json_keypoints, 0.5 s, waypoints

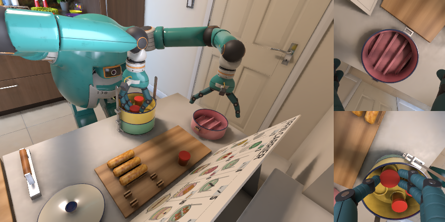R 411 -35 915, 0 1 -100, -83 -55 -1, 32, tips 0 -25 145, 12 24 147, -12 23 147. L 571 237 904, 1 0 -100, -85 -52 -1, 126, tips 0 94 132, 12 -93 134, -12 -92 135. Camera 862 -325 1283, -58 58 -57, 64 76 12
{"right": {"points": [410.6, -36.1, 1035.0, 432.6, -20.9, 915.2, 389.5, -49.6, 914.8], "thumb": [0.0, -25.3, 145.5], "index": [11.5, 23.9, 146.6], "middle": [-11.5, 23.2, 146.6]}, "left": {"points": [570.1, 237.3, 1024.4, 508.8, 198.8, 904.0, 633.3, 275.2, 904.8], "thumb": [0.0, 94.1, 132.3], "index": [11.5, -92.8, 134.2], "middle": [-11.5, -91.7, 134.6]}}

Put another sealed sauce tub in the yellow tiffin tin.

{"right": {"points": [410.2, -36.0, 1024.4, 433.7, -19.9, 904.6, 387.7, -50.6, 904.3], "thumb": [0.0, -27.5, 145.6], "index": [11.5, 26.4, 146.9], "middle": [-11.5, 25.5, 146.7]}, "left": {"points": [570.1, 237.5, 1024.3, 508.7, 199.0, 904.0, 633.3, 275.4, 904.7], "thumb": [0.0, 93.3, 133.2], "index": [11.5, -93.1, 134.0], "middle": [-11.5, -92.8, 133.7]}}
